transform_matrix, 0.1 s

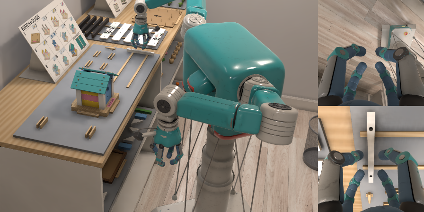R 164 -677 65, 0 0 -100, 98 20 0, 38, tips 0 -26 123, 25 0 123, 0 26 123, -26 0 123. L 387 359 216, 0 0 -100, 70 -72 0, 26, tips 0 19 123, 20 0 123, 0 -20 123, -20 0 124. Base. Camera 743 1270 1083, -28 -78 -57, -95 31 4
right matrix: -0.204 0.979 0.000 0.164 0.979 0.204 0.002 -0.677 0.002 0.001 -1.000 0.065; gripper: 0.038; thumb: 0.000 -0.026 0.123; index: 0.025 0.000 0.123; middle: 0.000 0.026 0.123; ring: -0.026 0.000 0.123
left matrix: 0.717 0.698 -0.001 0.387 0.698 -0.717 0.000 0.359 -0.001 -0.001 -1.000 0.216; gripper: 0.026; thumb: 0.000 0.019 0.123; index: 0.020 0.000 0.123; middle: 0.000 -0.020 0.123; ring: -0.020 0.000 0.124
base: 0.000 0.000 0.000

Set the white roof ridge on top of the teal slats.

right matrix: -0.203 0.979 0.000 0.164 0.979 0.203 0.003 -0.677 0.003 0.001 -1.000 0.061; index: 0.026 0.000 0.123; ring: -0.026 0.000 0.124
left matrix: 0.717 0.697 -0.002 0.387 0.697 -0.717 0.000 0.359 -0.001 -0.002 -1.000 0.216; middle: 0.000 -0.021 0.123; ring: -0.020 0.000 0.123
